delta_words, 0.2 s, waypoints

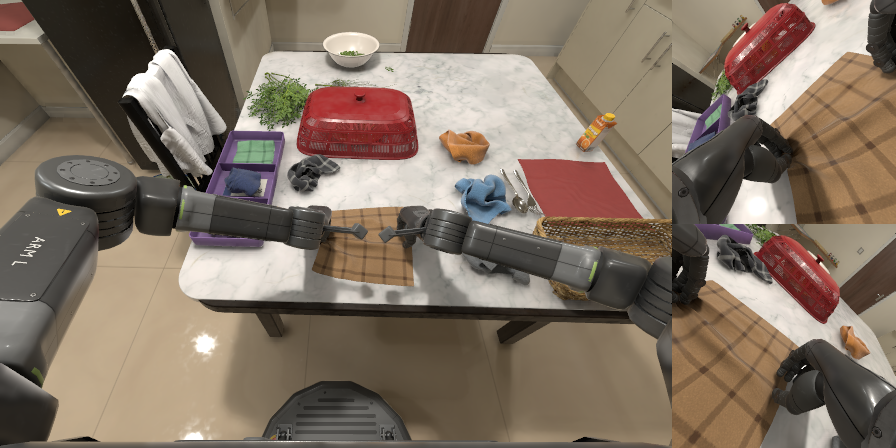R 172 618 416, -1 100 5, -9 -5 99, 18, tips 15 31 125, 21 63 126, 4 63 126, -13 64 122, -28 66 109. L -33 627 422, 1 100 2, -9 2 -100, 0, tips 16 -47 121, 21 -58 126, 4 -54 124, -12 -51 121, -28 -53 109. Base. Head 0 52. Camera 642, 0 80 60, 100 0 0

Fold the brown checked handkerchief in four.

R down 2 tipaway 0 open 14t500493500i500506500m500507500r500507500l500507500 L down 2 tipaway 0t503477488i498519492m501506497r500500500l500500500 B500500500 E499499
